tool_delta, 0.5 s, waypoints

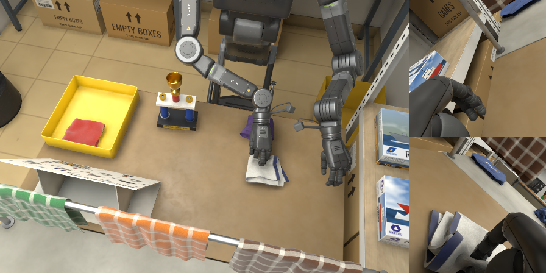R 220 1148 632, -1 95 -32, -3 -32 -95, 5, tips 15 36 124, 17 55 126, 6 55 124, -10 43 56, -22 42 51. L 409 1062 526, 6 97 -23, -23 24 94, 31, tips 15 -24 124, 24 -69 126, 6 -70 125, -10 -41 66, -21 -39 60. Base. Camera 1173, 1 84 54, 100 -1 0

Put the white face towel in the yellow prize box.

R475567399496498506495t504531486i503482492m499486493r500500500l500500500 L500500501500500500501t500500500i500500500m500500500r500500500l500500500 B500500500
